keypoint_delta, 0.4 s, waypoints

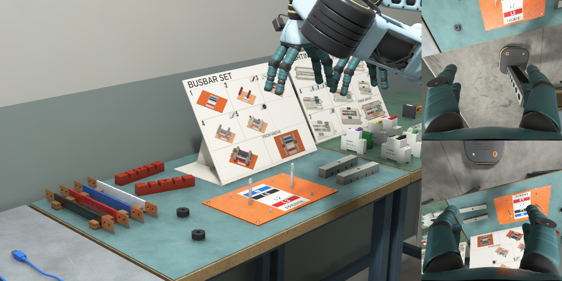R 360 371 1637, 0 100 0, -86 0 -51, 112, tips 19 -66 131, 19 66 131, -19 66 131, -19 -66 131. L 184 311 1397, 0 100 0, 86 0 51, 112, tips 19 66 131, 19 -66 131, -19 -66 131, -19 66 131. Base. Camera 1511, 0 30 95, 100 0 0

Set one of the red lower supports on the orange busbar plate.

R497502500500499500500499500 L496502501501499500501500500 B529552483
